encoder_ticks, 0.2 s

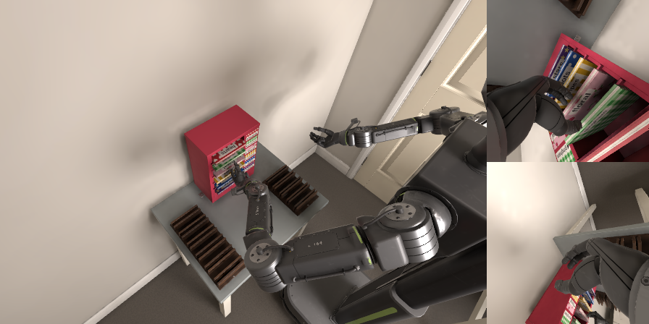R joints 27 57 -65 112 -12 -32 -112, 526 -179 232, 89 42 14, 15 0 -99, 29, tips 13 18 105, 20 61 106, 5 60 105, -8 33 55, -18 32 50. L joints 47 51 -83 94 -13 -27 -97, 609 209 220, 93 -34 14, -15 0 99, 39, tips 13 -14 104, 21 -67 106, 5 -65 105, -8 -34 55, -18 -32 50. Torso joints 853. Base. Camera 147 619 1076, 43 -42 -80, -67 -75 4
2350,2693,1307,3326,1917,1689,770,29,13,18,105,20,61,106,5,60,105,-8,33,55,-18,32,50,2583,2633,1108,3120,1903,1743,940,39,13,-14,104,21,-67,106,5,-65,105,-8,-34,55,-18,-32,50,853,0,0,2048

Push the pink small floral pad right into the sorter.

2348,2694,1308,3329,1914,1688,771,29,13,19,104,20,61,105,5,60,105,-8,33,55,-18,32,50,2523,2685,1128,3220,1846,1695,969,41,13,-14,104,21,-67,106,5,-65,105,-8,-34,55,-18,-32,49,853,0,0,2048
